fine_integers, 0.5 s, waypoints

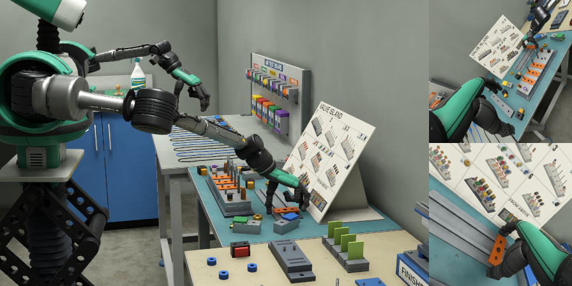R 661 -85 21, 3 -1 -100, 99 11 3, 82, tips 15 -2 124, 24 96 126, 6 96 125, -10 40 66, -21 39 60. L 406 299 253, 1 0 -100, -94 35 -1, 83, tips 15 3 124, 24 -95 125, 7 -96 125, -10 -40 66, -21 -39 60. Base. Camera 361 -1492 582, 7 97 -25, 100 -8 -2
66114,-8512,2122,20784,23160,297,8248,1510,-178,12433,2385,9569,12557,599,9570,12532,-980,4011,6590,-2145,3906,5999,40589,29947,25251,-17801,25770,-14,8311,1521,256,12440,2377,-9533,12542,658,-9576,12545,-973,-4033,6584,-2101,-3946,5967,0,0,0

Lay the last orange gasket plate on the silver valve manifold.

66119,-8503,2152,20779,23152,308,6808,1523,681,12439,2381,8863,12557,595,8703,12531,-992,4099,6630,-2126,3906,6013,40575,29950,25255,-17801,25769,-17,8331,1553,264,12441,2374,-9537,12539,655,-9593,12546,-980,-4032,6597,-2074,-3949,5970,-11,-1,-1
